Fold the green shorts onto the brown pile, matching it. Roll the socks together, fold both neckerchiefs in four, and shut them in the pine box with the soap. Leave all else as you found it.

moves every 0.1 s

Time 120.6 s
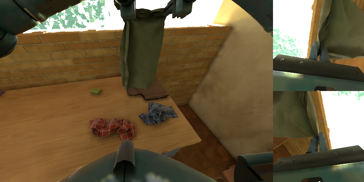C542 R528499389474540588496409541006e595513303 L493502386515540590504591459008e421504300 E495542

B503481498
B503483498
B503485498
B502487499
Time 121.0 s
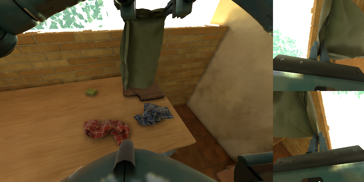C542 R528499389474540588496409541006e596514303 L493502386515540590504591459008e422504301 E495542

B502488499
B502490499
B501492499
B501494499
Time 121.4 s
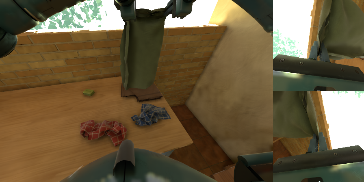C542 R528499389474540588496409541006e596513303 L493502386515540590504591459008e422504301 E495542

B501496499
hold
hold
hold
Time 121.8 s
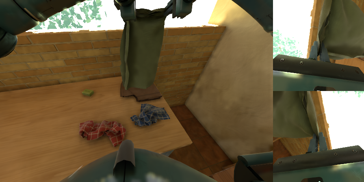C542 R528499389474540588496409541006e597514303 L493502386515540590504591459008e423504301 E495542

hold
hold
R500500500500500500500 L500500500500500500500
E491495
E477487
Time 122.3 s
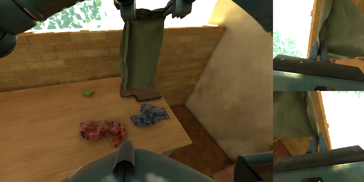C542 R527499389473541587495409541006e596513304 L492502385515540590505591459008e422504300 E495542

E469482
E475485
hold
hold
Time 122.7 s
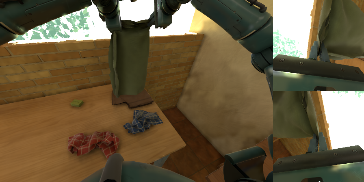C538 R510500390464541584491409540006e588515313 L476503383505540591509591459008e415505291 E488538

hold
hold
hold
hold
R503500500 L503500497500499500500
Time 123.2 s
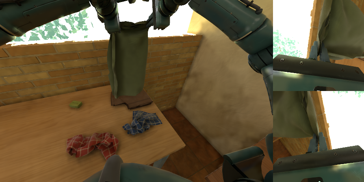C538 R509500391463541584491409540006e587515314 L475503383505541591510591459008e415505291 E488538

R506501500501499499500 L507500494500498500500
R509503500501498498500 L511501491501496500500
R510505501501497498500 L513503490501495499500
R508508502501497498500 L511505492501495499500
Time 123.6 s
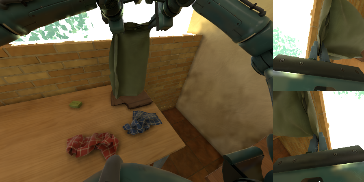C538 R512502391462541583488409539006e590516313 L479504380501540592513591460008e418504291 E488538

R505511503501497499500 L507508497501496499500
R502516505502499499500 L502513502501498500500
R499519508502500500500 L499517506
R498520510502500501500 L497519510502500501500
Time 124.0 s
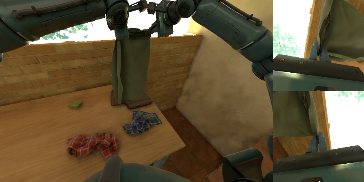C538 R513508393461539583486408537006e592520313 L481510381498539592514591461008e419506293 E488538

R498520511502500501500 L496519511503500501500
R498518512 L496518512
R497516513502500500500 L496515513502500501500
R496515514502500501500 L496513514
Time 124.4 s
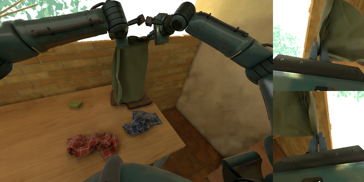C538 R512516398460537584486407535006e592525314 L479517386497537593513592464008e419511295 E488538

R496514516 L496512515502500501500
R496513516502500500500 L495512516
R496513516502500500500 L495512516502500500500e503506503
R497514516502501501500 L495512516502500500500
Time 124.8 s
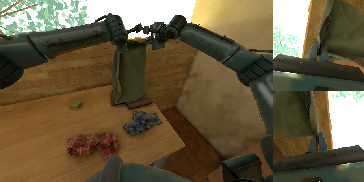C538 R510522405459535584487406533006e589528316 L478523393497535594513593466008e420514296 E488538

R497514516e494505504 L496512515502500501500
R496514515502500500500e495504503 L495513515502500501500
R496513515503500500500 L495513515502500501500
R496515515502500501500 L495513515502500501500
